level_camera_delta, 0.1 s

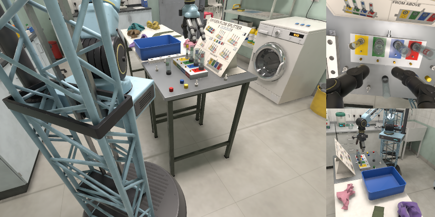R 145 281 1125, 1 100 0, 37 0 -93, 43, tips 0 -34 176, 30 122 159, 0 32 178, -30 122 159. Base. Camera 1290, -3 60 80, 100 5 0

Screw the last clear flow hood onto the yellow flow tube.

R482496489500449501501t500500500i500502498m500500500r500503498 B500500500
